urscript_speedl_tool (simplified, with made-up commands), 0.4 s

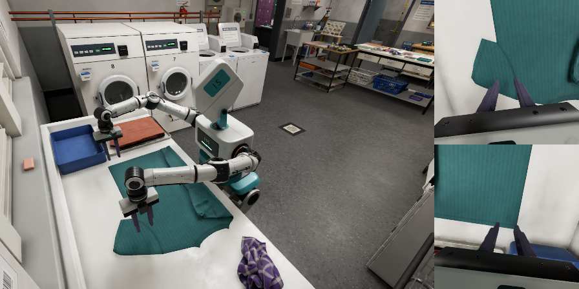R -522 798 990, 1 100 1, -81 1 -59, 41. L -244 797 561, 0 100 1, 81 -1 59, 42. Base. Camera 1731, 3 57 82, 100 -6 0

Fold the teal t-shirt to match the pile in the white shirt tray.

right: speedl(in_tool([-0.006, 0.040, 0.101, -0.01, -0.01, -0.02]), a=5)
right: rq_move(184)
left: speedl(in_tool([-0.015, -0.053, 0.100, 0.00, -0.01, -0.02]), a=5)
left: rq_move(171)
set_base([0.000, 0.000, 0.000])
